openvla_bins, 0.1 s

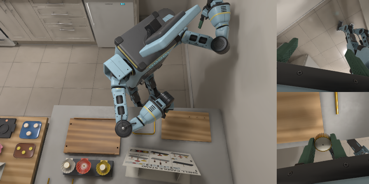R 174 134 1333, 2 45 89, -100 4 1, 35. L 475 -496 1367, 1 45 89, -73 62 -30, 110. Base. Camera 1378, -2 -45 -89

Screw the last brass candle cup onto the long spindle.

119 130 117 127 121 115 68 128 128 128 128 128 128 255 128 128 128
